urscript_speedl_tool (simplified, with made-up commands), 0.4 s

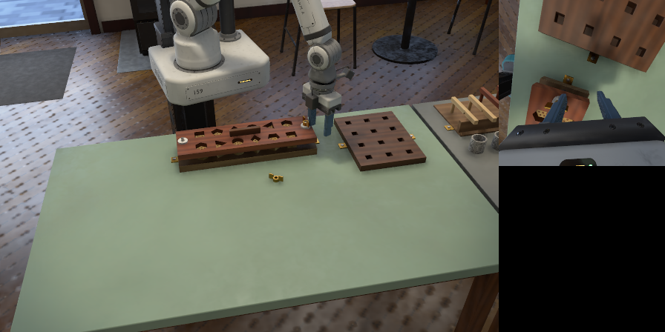R 169 781 1165, 0 100 0, 56 0 -83, 56. Base. Camera 1642, -3 62 79, 100 4 0

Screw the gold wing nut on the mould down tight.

speedl(in_tool([-0.038, -0.053, 0.001, 0.00, 0.01, -0.61]), a=5)
rq_move(125)
set_base([0.000, 0.000, 0.000])
